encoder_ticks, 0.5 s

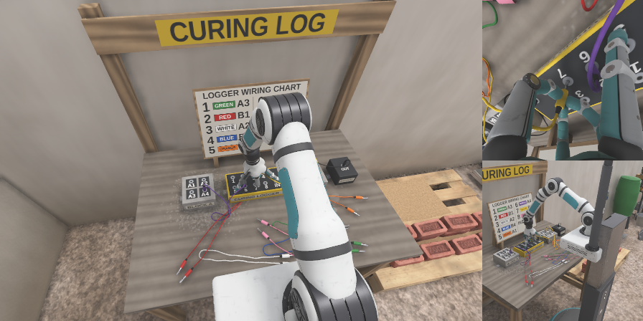R joints -3 57 91 -19 35 23, 621 -15 92, -1 -18 -98, 100 -7 0, 10, tips 0 -13 132, 100 -33 140, 7 11 132, -8 12 132, -99 -32 141. Torso joints 884. Base. Camera 19 173 976, 63 -12 -76, -18 -98 0
2013,2693,3087,1837,2444,2305,10,0,-13,132,100,-33,140,7,11,132,-8,12,132,-99,-32,141,884,0,0,2048

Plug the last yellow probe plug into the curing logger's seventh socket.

2021,2696,3091,1899,2418,2252,0,0,-7,128,100,-32,140,4,6,129,-5,7,129,-100,-32,140,884,0,0,2048
